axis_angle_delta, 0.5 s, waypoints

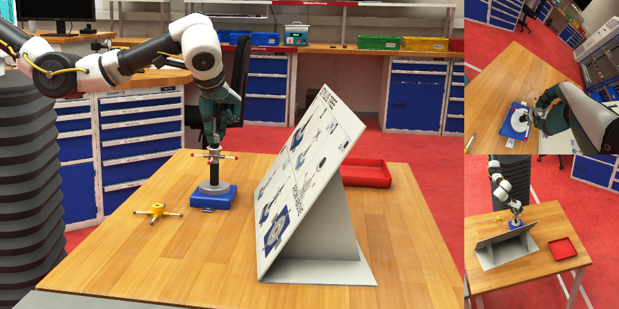R 599 -260 153, 0 0 -100, 35 94 0, 19, tips 15 30 124, 23 63 125, 7 64 125, -10 40 66, -22 39 60. Base. Camera 619 -1398 437, 2 96 -28, 100 -1 2

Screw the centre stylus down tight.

position: 0.0 0.0 0.0; rotation: -0.01 0.00 -1.00 37.7; gripper: 0.0; thumb: 0.6 4.4 -2.4; index: -0.3 -2.3 -1.0; middle: -0.2 -2.4 -1.3; ring: 0.0 0.0 -0.3; little: 0.1 0.0 -0.3
base: 0.0 0.0 0.0
